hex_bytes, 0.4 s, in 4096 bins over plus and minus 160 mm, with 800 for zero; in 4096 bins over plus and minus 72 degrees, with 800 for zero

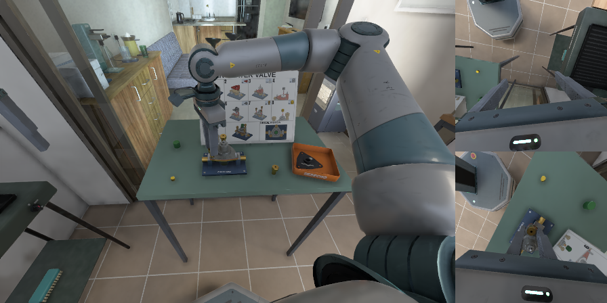R -53 362 410, 0 100 0, -45 0 89, 32. L -475 232 249, 0 100 0, -93 0 -38, 128. Camera 468, 0 68 74, 100 0 0

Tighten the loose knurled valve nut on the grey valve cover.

8027FC7FC801802288C09800800800800800800000
